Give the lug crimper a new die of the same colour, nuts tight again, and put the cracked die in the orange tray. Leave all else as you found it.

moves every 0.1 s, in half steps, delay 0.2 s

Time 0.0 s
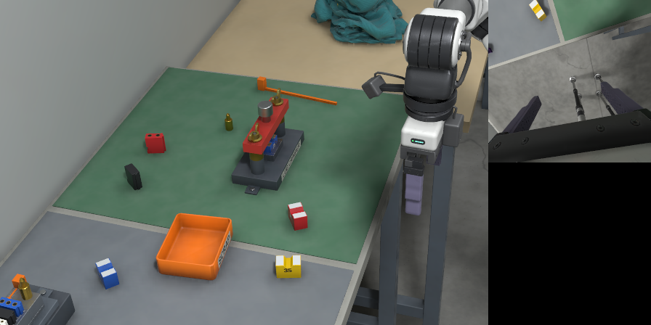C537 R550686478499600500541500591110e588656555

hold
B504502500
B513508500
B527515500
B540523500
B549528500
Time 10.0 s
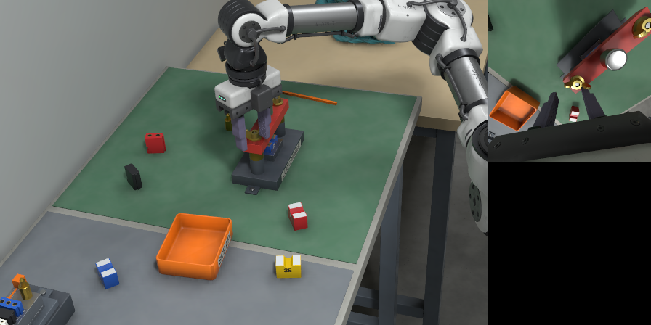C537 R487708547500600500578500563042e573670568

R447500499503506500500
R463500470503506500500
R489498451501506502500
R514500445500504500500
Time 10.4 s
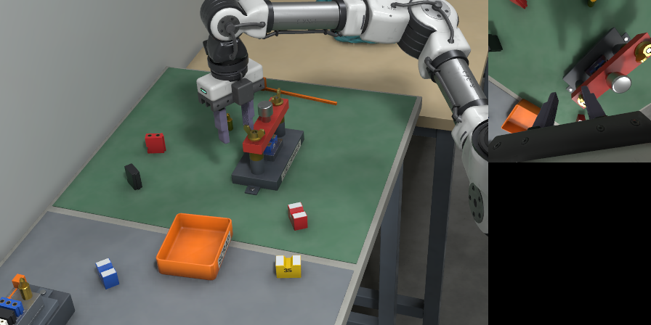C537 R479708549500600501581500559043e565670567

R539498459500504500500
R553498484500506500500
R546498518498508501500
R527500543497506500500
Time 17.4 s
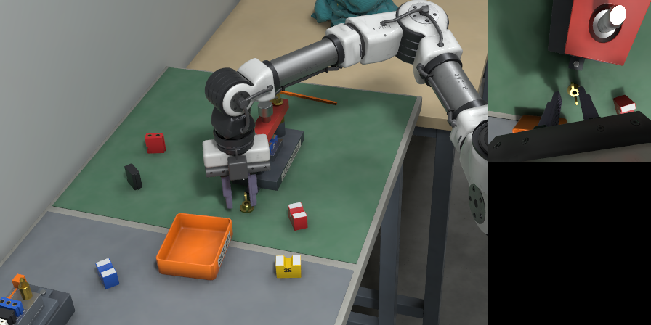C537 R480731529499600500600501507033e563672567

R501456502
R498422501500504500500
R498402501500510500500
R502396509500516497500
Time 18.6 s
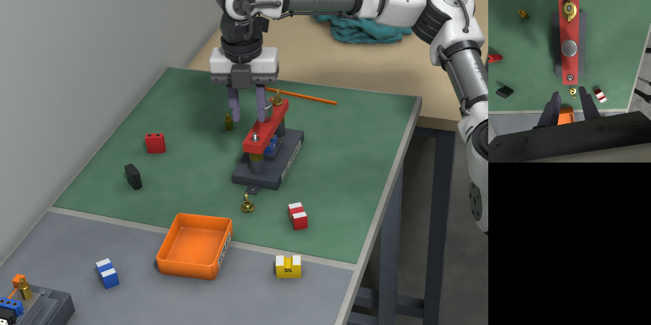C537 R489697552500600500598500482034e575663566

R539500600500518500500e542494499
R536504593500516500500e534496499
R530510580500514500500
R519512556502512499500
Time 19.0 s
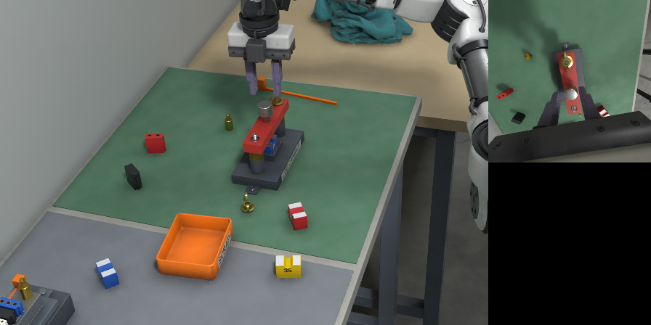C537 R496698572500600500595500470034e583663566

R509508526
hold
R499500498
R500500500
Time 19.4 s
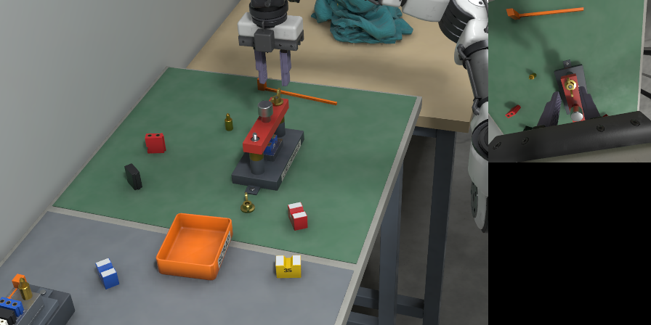C537 R499699579501600500594499465034e585664567

R500514500
R500538497500500503500
R502552496
R502546499
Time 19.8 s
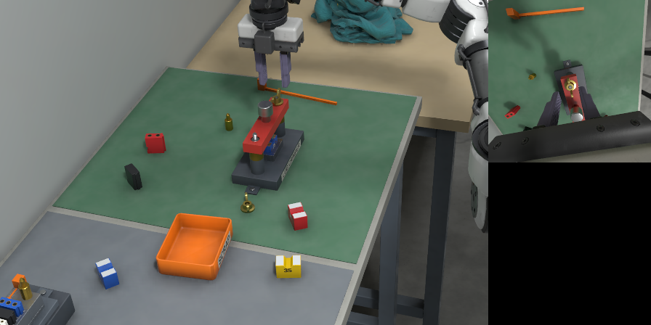C537 R499702579500600500594500465034e586666567

R500528500500502500500
R500512500
hold
hold
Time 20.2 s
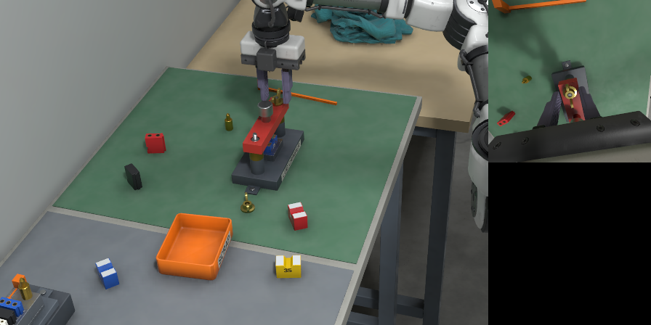C537 R499709579500600500593500464034e587669569

R500500500500500500466
hold
hold
hold
hold
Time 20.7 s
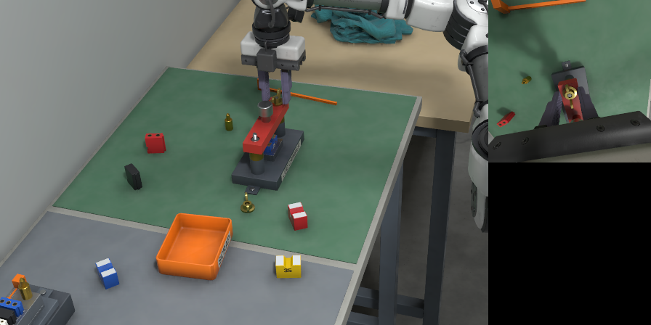C537 R499709579500600500593500464016e587669569

hold
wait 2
R500500500500452500500
R500500500500406500500
R500500500500382500500
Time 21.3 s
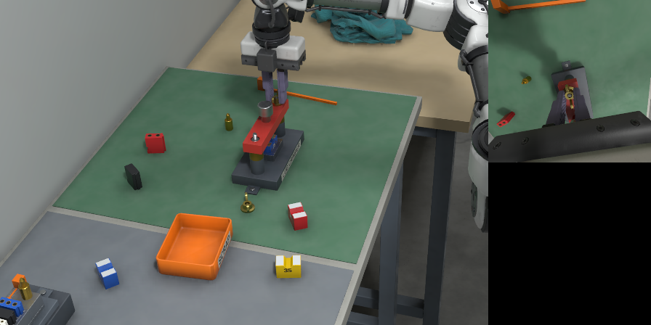C537 R499709579500600500596500474015e587670569

R500500500500382500500e496516505
R500500500498380501500e502496499
R500500500498388501528
R500500500500426500500
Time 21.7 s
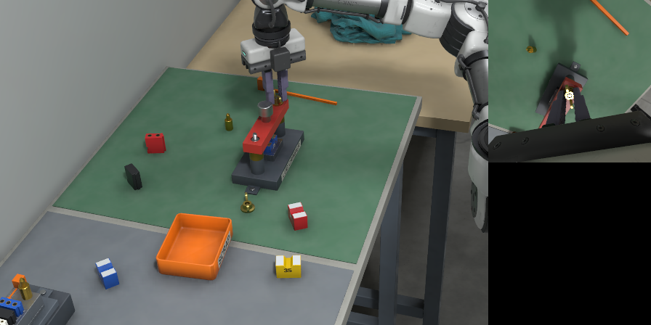C537 R499709579500600500585500553015e587673570

hold
R499500498500494500500
hold
hold
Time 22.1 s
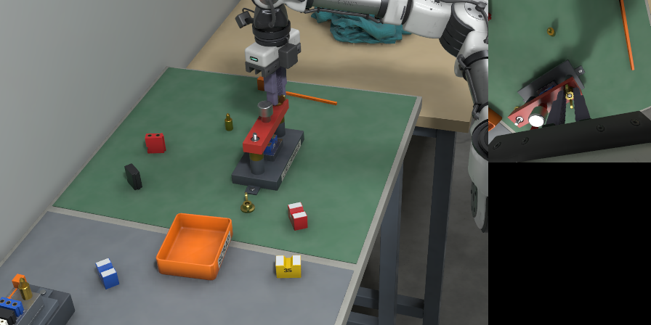C537 R499709579500600500563500578029e586674570

hold
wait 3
R527498500500502500500
R554498502500504500500
R557498517500506500500
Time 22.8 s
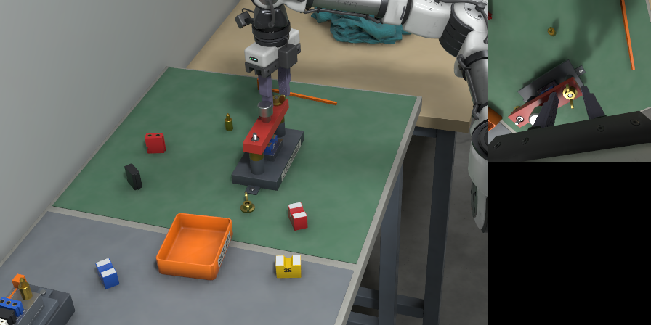C537 R499709579500600500563500578043e588674570

R536498535500506500500
R504500549500506500500
R479500553500506500500
R456500535500508500500
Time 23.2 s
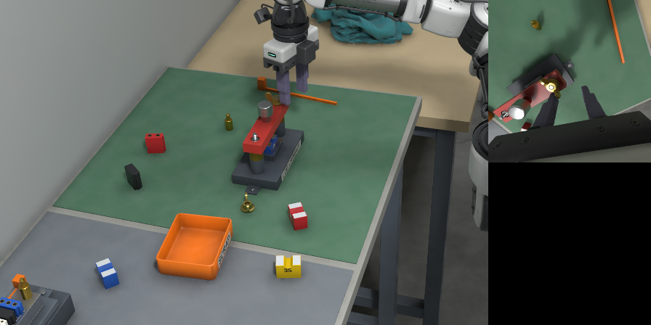C537 R508708583500600500565500576044e595674570

R446500510500508500500
R456500478502506499500
R478500457503506500500
R507500445501506502500
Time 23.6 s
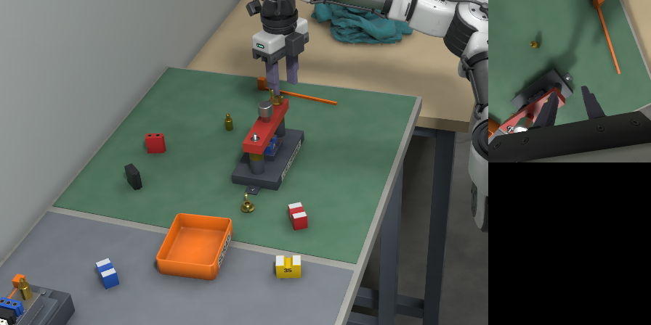C537 R501709588500600499569501572042e586674570

R533500451498506501500
R551498472497504500500
R553498501500506500500
R534500532500506500500
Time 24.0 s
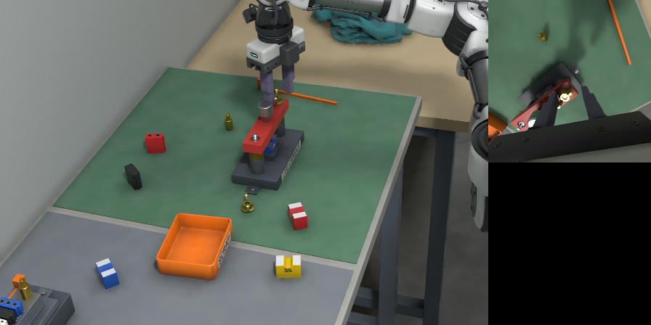C537 R503709579500600500572500570043e592673570

R510500550499506498500
R482500553499506498500
R458500541500506500500
R448500514503506500500
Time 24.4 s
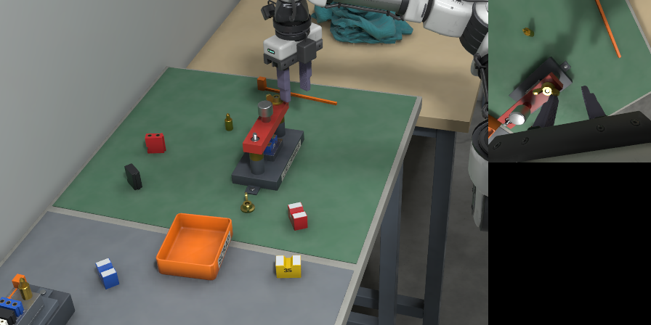C537 R508708585500600499574501567044e593674570

R454500482503506500500
R478500457503506500500e492486496
R501500444500506500500
R530500450498506501500
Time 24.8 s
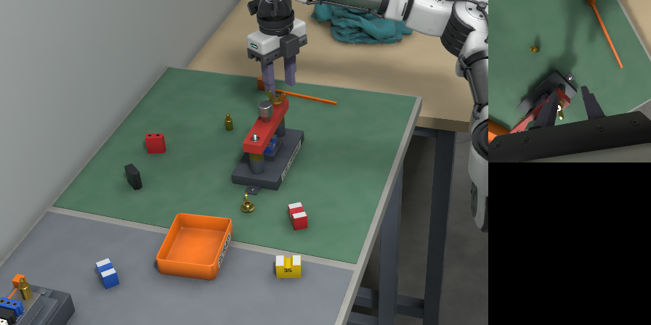C537 R500708586500600500577500564042e586672570

R551498468498506501500
R553498501497506500500
R539500529499506498500
R511500549499506498500
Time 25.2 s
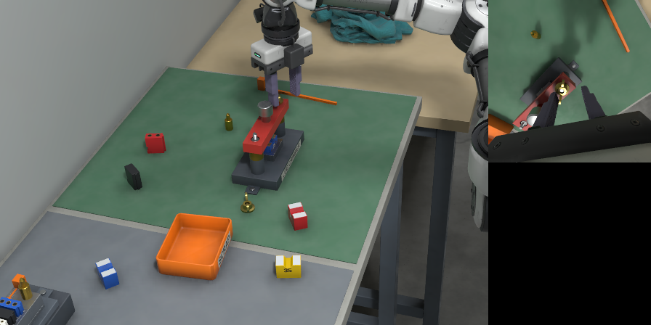C537 R506708578499600501580500560043e595672569

R486500555500506500500
R460500540500506500500
R449502518502506499500
R455500483502506499500
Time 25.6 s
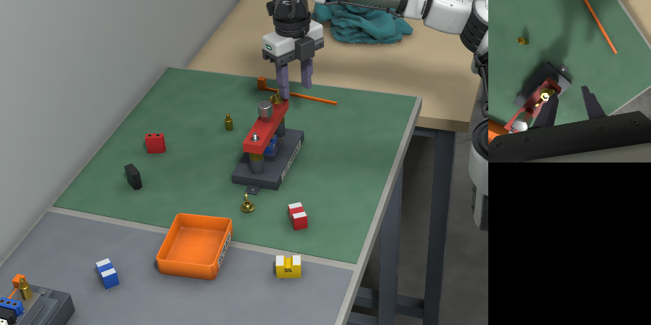C537 R507708587499600500582501557043e592672569

R473498457501506502500
R501498444501506502500
R528500447500506500500
R547500465498506501500
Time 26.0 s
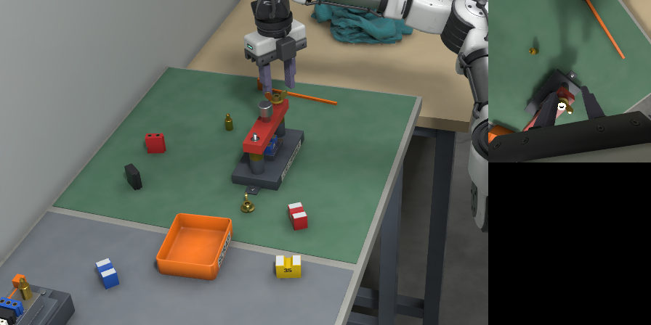C537 R500708583500600500584500554042e588671569

R551498495498506501500
R539500529500506500500
R517500550499506498500
R489500556499506498500
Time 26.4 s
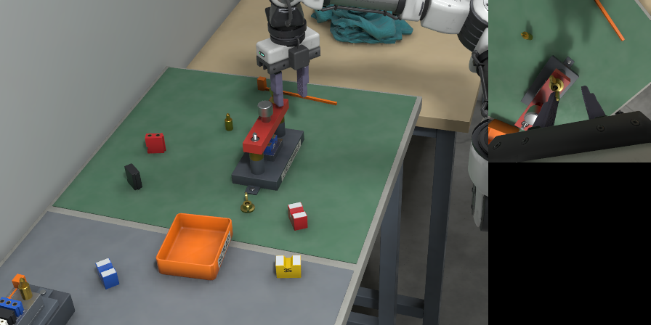C537 R508708578499600500586501550044e597671569

R465500546500506500500
R451500519502506499500
R455500486502506499500
R472498459501506502500
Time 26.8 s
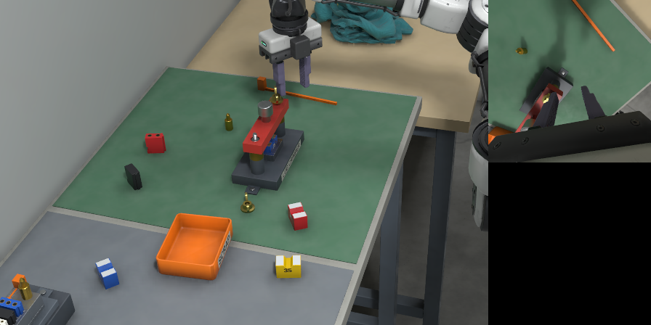C537 R505708587500600499588501547043e590672569

R496500444501506502500
R525500447500506500500
R537498460498506501500
R505500494
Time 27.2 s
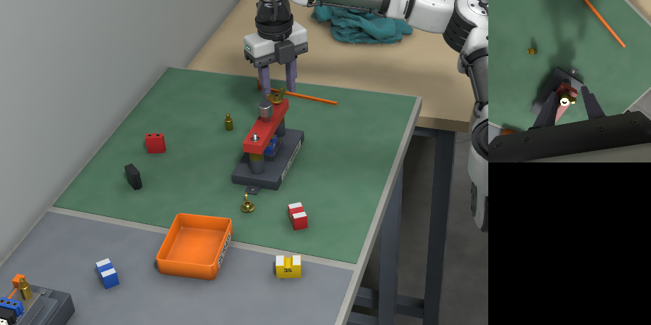C537 R501708580500600501590500543043e590671569

R462502516
R456502518
hold
R500498503
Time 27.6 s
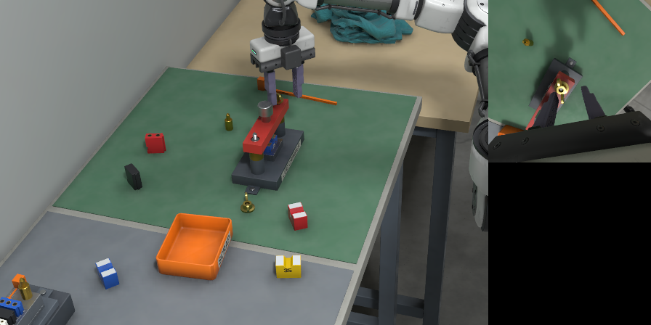C537 R500708578499600500591501541043e587671569

hold
R500502500502500499460
R500500500502500499460
R500500500500500500460
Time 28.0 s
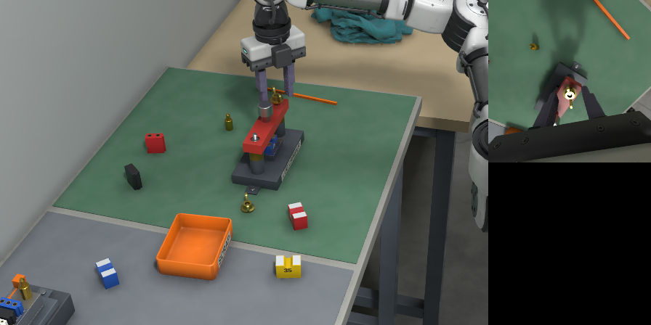C537 R499708579499600500591501541043e587671569

R500500500
hold
R500500500500500500472
hold
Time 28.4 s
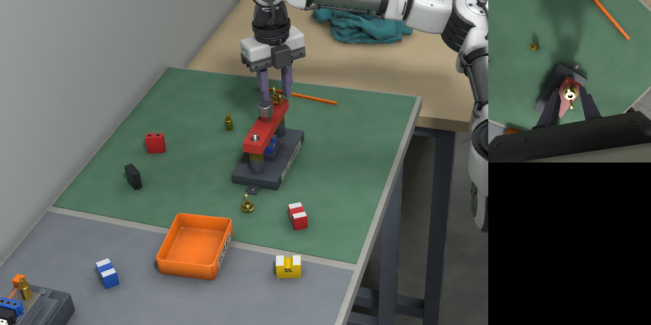C537 R499708579500600500591500541020e587671569

hold
R500498500
R500492500
R500488500
R500490500
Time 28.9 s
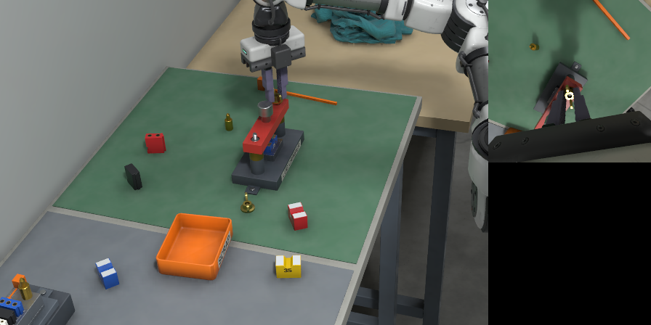C537 R499708579500600500591500541015e587670569

hold
hold
hold
R507486517500504500500
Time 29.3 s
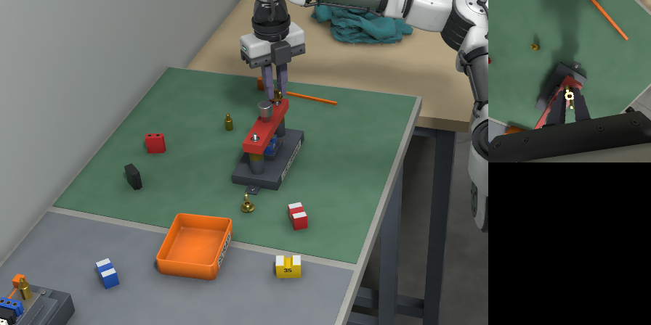C537 R499706579500600500591500541015e587670569

R514474539500508500500
R524480569500514500500
R530500585500520500500
R531534582500522500500
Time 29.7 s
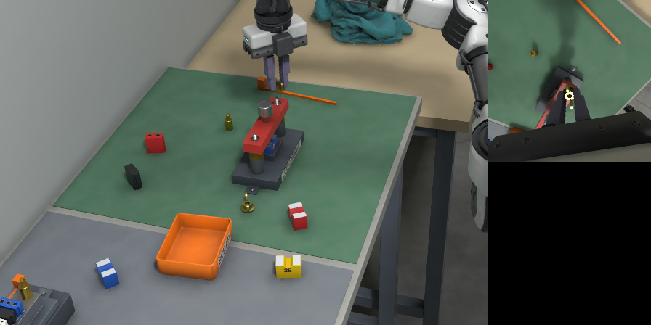C537 R502703586499600500593501536015e587669568

R525562564500522500500
R512590536502522499500
R504600515502524499500
R500596500500522500500e516538508
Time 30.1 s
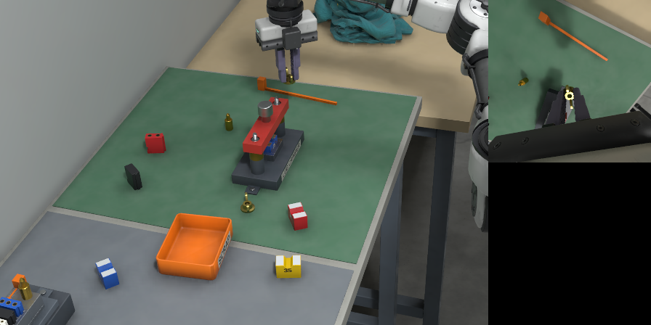C537 R507714600500600499598500521015e590675570

R502584499501518502500e516530505
R499560498501510502500
R500538500500504500519
R500516500
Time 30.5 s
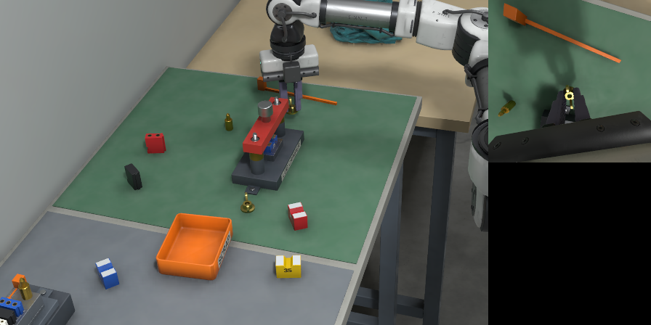C537 R507731600500600500600500508015e593681572

hold
R500502500
hold
hold
